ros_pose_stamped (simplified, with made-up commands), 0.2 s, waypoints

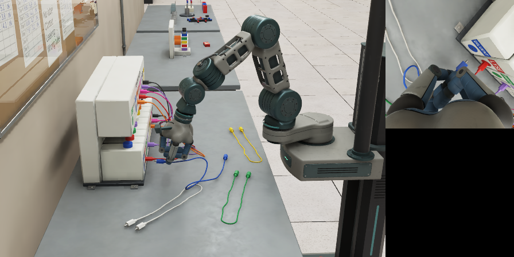R 590 185 69, 30 -2 -95, -6 -100 0, 0, tips 0 7 148, -23 0 94, 0 22 156, 16 0 122. Base. Camera 565 1698 789, -3 -93 -37, -100 4 -1
pose: {position: {x: 0.5895, y: 0.1848, z: 0.0689}, orientation: {x: 0.988, y: -0.031, z: 0.152, w: 0.005}}
gripper: {position: 0.0000}
thumb: {thumb_x: 0.0000, thumb_y: 0.0071, thumb_z: 0.1484}
index: {index_x: -0.0232, index_y: 0.0000, index_z: 0.0936}
middle: {middle_x: 0.0000, middle_y: 0.0216, middle_z: 0.1561}
ring: {ring_x: 0.0162, ring_y: 0.0000, ring_z: 0.1215}
base: {forward: 0.0000, left: 0.0000, turn_left: 0.000}

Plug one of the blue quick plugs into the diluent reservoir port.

pose: {position: {x: 0.6046, y: 0.1833, z: 0.0508}, orientation: {x: 0.988, y: -0.030, z: 0.153, w: 0.004}}
thumb: {thumb_x: 0.0000, thumb_y: 0.0126, thumb_z: 0.1439}
index: {index_x: -0.0239, index_y: 0.0000, index_z: 0.0979}
middle: {middle_x: 0.0000, middle_y: 0.0066, middle_z: 0.1488}
ring: {ring_x: 0.0241, ring_y: 0.0000, ring_z: 0.1058}
